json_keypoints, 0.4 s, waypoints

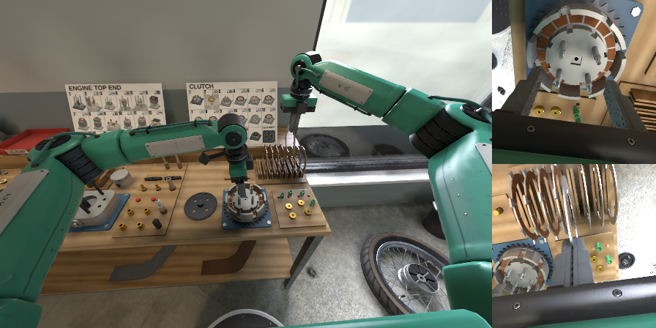R 692 -224 238, 0 0 -100, -2 -100 0, 1. L 517 -20 129, 1 -11 -99, 100 -1 1, 72. Base. Camera 141 -7 546, 75 -5 -65, -7 -100 0
{"right": {"points": [691.8, -224.5, 358.1, 691.8, -213.6, 238.1, 691.4, -234.4, 238.0]}, "left": {"points": [515.7, -5.9, 248.2, 562.9, -20.0, 129.5, 470.6, -19.1, 128.6]}, "base": [0.0, 0.0, 0.000]}

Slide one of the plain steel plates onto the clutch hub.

{"right": {"points": [655.5, -234.3, 391.1, 656.2, -201.2, 275.3, 655.9, -220.8, 271.4]}, "left": {"points": [515.8, 32.2, 284.4, 562.3, -8.9, 171.8, 470.0, -8.3, 171.3]}}
